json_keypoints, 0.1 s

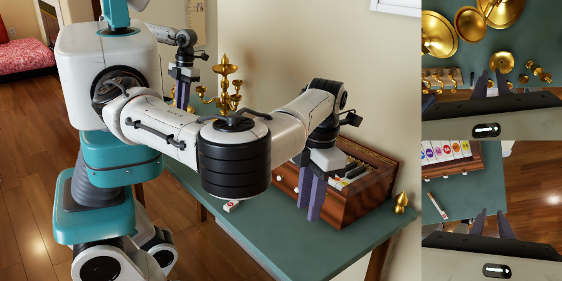R 400 -350 148, 0 0 -100, 0 -100 0, 32. L 276 347 106, -15 -6 -99, 43 -91 0, 23. Base. Camera 27 -876 658, 25 84 -48, 96 -29 -2
{"right": {"points": [400.0, -350.3, 267.9, 399.7, -323.9, 147.9, 399.5, -376.4, 147.9]}, "left": {"points": [293.3, 354.4, 224.3, 284.8, 327.4, 105.8, 266.7, 365.9, 105.9]}, "base": [0.0, 0.0, 0.000]}

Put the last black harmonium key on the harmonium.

{"right": {"points": [399.8, -350.1, 268.0, 399.6, -324.0, 148.0, 399.4, -376.4, 148.0]}, "left": {"points": [256.5, 384.6, 215.1, 241.2, 360.0, 96.7, 231.9, 401.5, 96.9]}}
